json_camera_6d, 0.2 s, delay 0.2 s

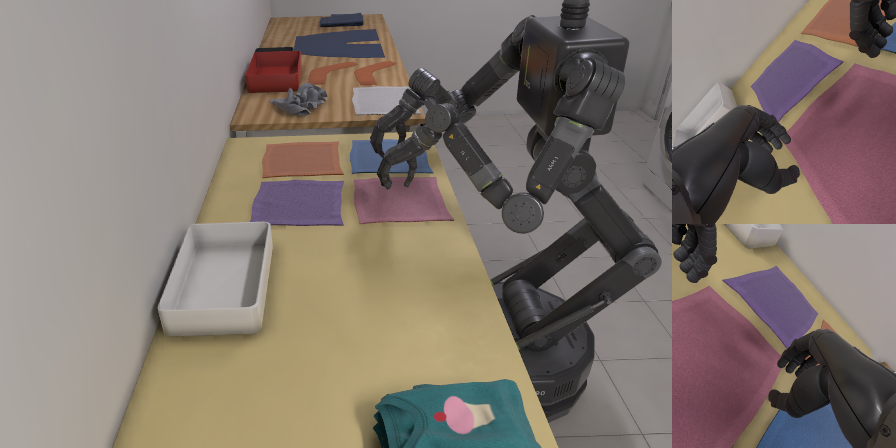R 163 -219 1682, 2 85 53, -97 14 -19, 32, tips 15 23 124, 21 70 125, 4 71 125, -13 71 121, -28 73 109. L 169 -115 1514, 2 85 53, 98 8 -17, 32, tips 15 -23 124, 21 -70 125, 4 -70 125, -12 -71 121, -27 -73 109. Base. Camera 823, -3 -85 -53
{"right": {"position": [0.163, -0.219, 1.682], "rotation": [0.239, 0.509, -0.827, -0.971, 0.143, -0.192], "gripper": 0.032, "thumb": [0.015, 0.023, 0.124], "index": [0.021, 0.070, 0.125], "middle": [0.004, 0.071, 0.125], "ring": [-0.013, 0.071, 0.121], "little": [-0.028, 0.073, 0.109]}, "left": {"position": [0.169, -0.115, 1.514], "rotation": [0.185, -0.523, 0.832, 0.982, 0.081, -0.168], "gripper": 0.032, "thumb": [0.015, -0.023, 0.124], "index": [0.021, -0.070, 0.125], "middle": [0.004, -0.070, 0.125], "ring": [-0.012, -0.071, 0.121], "little": [-0.027, -0.073, 0.109]}, "base": [0.000, 0.000, 0.000]}

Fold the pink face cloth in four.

{"right": {"position": [0.173, -0.163, 1.714], "rotation": [0.237, 0.510, -0.827, -0.971, 0.149, -0.187], "gripper": 0.032, "thumb": [0.015, 0.023, 0.124], "index": [0.021, 0.070, 0.125], "middle": [0.004, 0.071, 0.125], "ring": [-0.013, 0.071, 0.121], "little": [-0.028, 0.073, 0.109]}, "left": {"position": [0.179, -0.060, 1.549], "rotation": [0.181, -0.524, 0.832, 0.983, 0.075, -0.167], "gripper": 0.032, "thumb": [0.015, -0.023, 0.124], "index": [0.021, -0.071, 0.125], "middle": [0.004, -0.071, 0.125], "ring": [-0.012, -0.071, 0.121], "little": [-0.027, -0.073, 0.109]}, "base": [0.000, 0.000, 0.000]}
